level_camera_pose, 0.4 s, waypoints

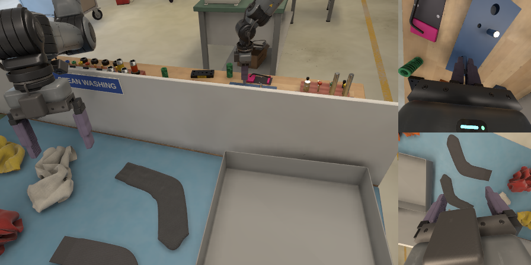R -301 343 376, 4 97 -24, -99 0 -16, 94. L 145 636 1073, 0 100 0, -8 0 -100, 11. Base. Camera 727, -6 66 75, 100 9 0
R425586344504597476401500484094 L536659518500600500492500400011 B500500500

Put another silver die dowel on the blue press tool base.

L533662519500600500492500400000
